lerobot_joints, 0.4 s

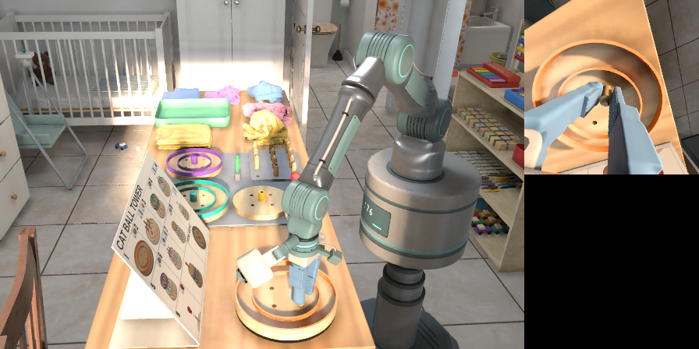R joints -30 48 86 0 45 90, 574 316 56, 1 0 -100, 86 51 1, 16. Torso joints 170. Base. Camera 977 1077 823, -33 -82 -47, -93 37 1
{"j1.pos": -30.3, "j2.pos": 47.8, "j3.pos": 86.4, "j4.pos": -0.4, "j5.pos": 45.1, "j6.pos": 89.9, "grip.pos": 18, "t1.pos": 170.1, "forward.pos": 0.0, "left.pos": 0.0, "turn_left.pos": 0.0}

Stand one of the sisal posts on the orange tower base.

{"j1.pos": -30.2, "j2.pos": 48.3, "j3.pos": 86.4, "j4.pos": -0.3, "j5.pos": 44.6, "j6.pos": 89.8, "grip.pos": 30, "t1.pos": 170.1, "forward.pos": 0.0, "left.pos": 0.0, "turn_left.pos": 0.0}
